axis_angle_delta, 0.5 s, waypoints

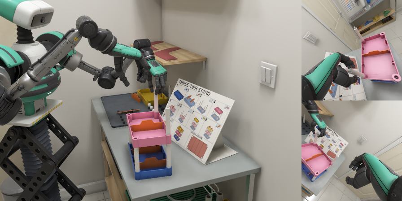R 552 -246 443, 12 11 -99, 75 64 16, 29, tips 15 25 124, 21 69 125, 4 69 125, -12 70 122, -28 72 109. L 542 125 284, -1 0 -100, -77 63 0, 24, tips 15 -27 125, 24 -66 125, 6 -67 126, -9 -40 65, -21 -39 59. Base. Camera 802 -1091 694, -21 91 -34, 98 21 -4

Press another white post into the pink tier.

right position: 0.0 0.0 0.0; gripper: 3.0; thumb: 0.0 0.0 0.0; index: 0.0 0.0 0.0; middle: 0.0 0.0 0.0; ring: 0.0 0.0 0.0; little: 0.0 0.0 0.0
left position: 0.2 0.1 0.0; thumb: 0.0 0.0 0.0; index: 0.0 0.0 0.0; middle: 0.0 0.0 0.0; ring: 0.0 0.0 0.1; little: 0.0 0.0 0.0
base: 0.0 0.0 0.0
